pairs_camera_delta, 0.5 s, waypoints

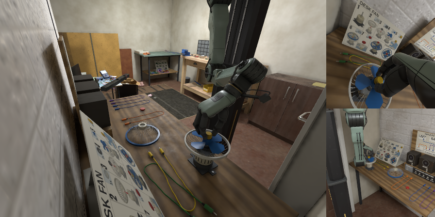R 176 94 567, -2 89 46, -99 5 -16, 20, tips 19 36 148, 31 76 150, 8 76 150, -13 52 67. Camera 1301, 3 -89 -46

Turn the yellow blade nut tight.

position x=+1 y=+0 z=-1 rotation rx=-0.1 ry=+2.7 rz=+1.4 grip=+9 thumb thumb_x=+1 thumb_y=-4 thumb_z=+0 index index_x=+0 index_y=+4 index_z=+0 middle middle_x=+0 middle_y=+4 middle_z=+0 ring ring_x=+0 ring_y=+0 ring_z=+0
